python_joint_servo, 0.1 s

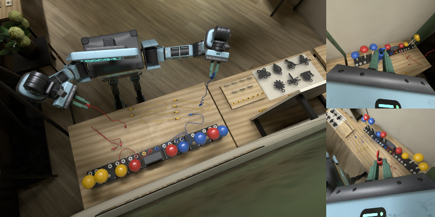R joints 150 35 -60 75 116 -99 -2, 471 -155 1412, 31 61 -73, 89 -45 0, 13. L joints 150 74 -57 82 102 -99 -5, 438 497 1393, 78 -34 -53, -40 -92 -1, 13. Torso joints 410. Base. Camera 848 85 2208, -33 13 -94, 24 97 5
right.servo_j([2.614, 0.615, -1.040, 1.309, 2.033, -1.728, -0.036])
right.gripper.move(0.013)
left.servo_j([2.620, 1.288, -0.990, 1.424, 1.779, -1.721, -0.079])
left.gripper.move(0.013)
torso.move(0.410)
base.move(0.000, 0.000, 0.000)

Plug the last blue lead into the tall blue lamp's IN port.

right.servo_j([2.632, 0.547, -1.050, 1.328, 2.023, -1.680, 0.039])
right.gripper.move(0.000)
left.servo_j([2.622, 1.286, -0.989, 1.422, 1.778, -1.723, -0.079])
left.gripper.move(0.000)
